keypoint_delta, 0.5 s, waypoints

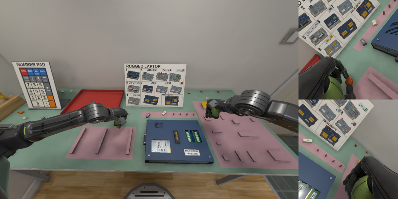R 303 410 325, 0 100 -1, 1 1 100, 0, tips 21 44 80, 17 46 124, 6 43 75, -10 41 66, -23 39 59. L -154 488 335, -1 100 -1, -35 -2 -94, 6, tips 18 -31 107, 18 -61 108, 6 -44 67, -10 -42 59, -21 -40 54. Base. Head 0 42. Camera 1319, 0 67 74, 100 0 0

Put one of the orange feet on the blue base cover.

R500499500500501500500501500t500500501i500502501m500500500r500499501l500500501 L621500514501501508497500496t500497499i500503499m500500500r500500500l500501500 B500500500
